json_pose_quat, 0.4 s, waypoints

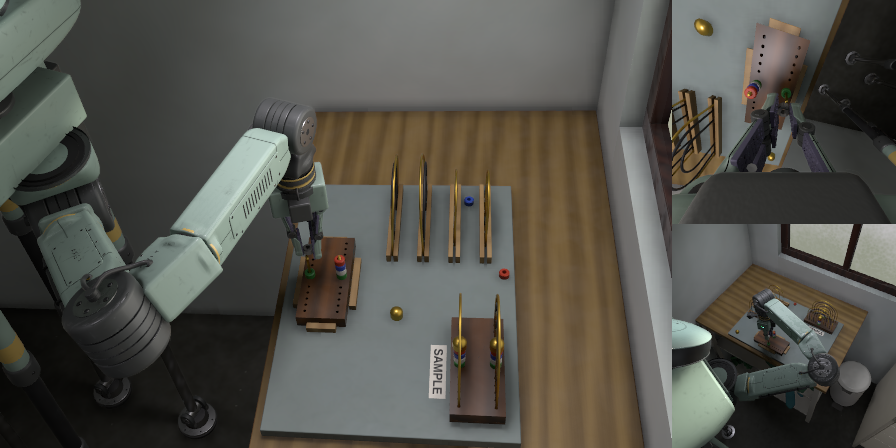R 530 158 119, 0 0 -100, -82 -57 0, 14. Base. Camera 1046 -574 1126, -36 57 -74, 90 43 -10
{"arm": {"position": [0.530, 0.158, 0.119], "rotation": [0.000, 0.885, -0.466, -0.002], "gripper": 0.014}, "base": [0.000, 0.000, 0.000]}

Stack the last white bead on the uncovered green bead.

{"arm": {"position": [0.529, 0.155, 0.117], "gripper": 0.009}}
